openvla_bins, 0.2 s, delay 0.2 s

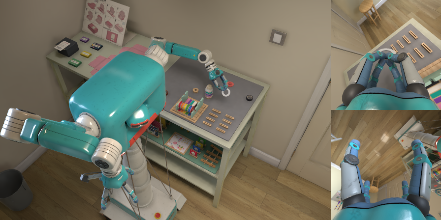R -156 263 1018, 3 66 75, 55 -64 53, 126, tips 0 -73 123, 72 0 123, 0 72 123, -72 0 123. L 336 -123 1758, 52 85 10, -58 44 -69, 2, tips 0 8 122, 8 0 122, 0 -7 123, -8 0 122. Base. Camera 1443, -3 -66 -75

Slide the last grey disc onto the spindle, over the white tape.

128 128 128 128 128 128 255 128 128 128 128 128 128 128 128 128 128 128 128 121 117 142 106 116 113 0 128 128 128 128 128 128 128 128 128 128 128 128 128 128 128
